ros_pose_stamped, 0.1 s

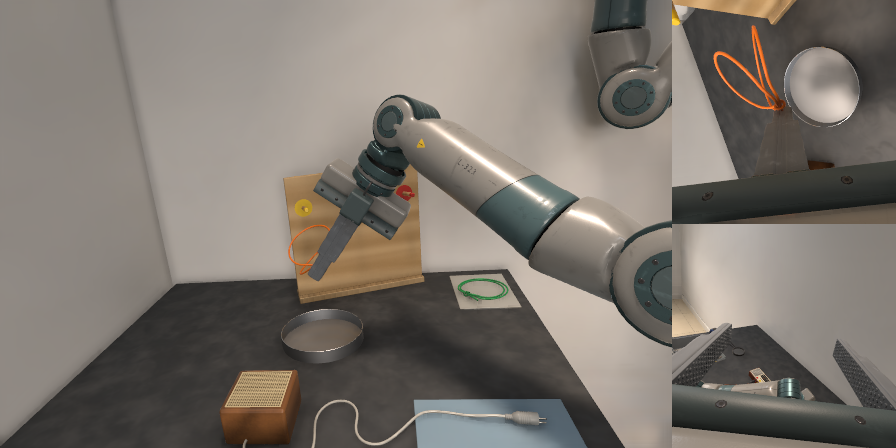R 448 101 629, 8 98 -17, 99 -6 11, 128. L 683 354 131, 53 25 -81, -70 -42 -58, 0. Camera 187 762 392, 71 -65 -28, -69 -71 -10
right_pose: {position: {x: 0.4476, y: 0.1009, z: 0.6285}, orientation: {x: -0.533, y: -0.550, z: -0.498, w: 0.407}}
right_gripper: {position: 0.1280}
left_pose: {position: {x: 0.6828, y: 0.3537, z: 0.1306}, orientation: {x: -0.824, y: 0.476, z: -0.172, w: 0.253}}
left_gripper: {position: 0.0000}

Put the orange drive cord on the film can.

right_pose: {position: {x: 0.4475, y: 0.1006, z: 0.6286}, orientation: {x: -0.532, y: -0.550, z: -0.499, w: 0.407}}
left_pose: {position: {x: 0.6806, y: 0.3656, z: 0.1272}, orientation: {x: -0.787, y: 0.539, z: -0.105, w: 0.282}}
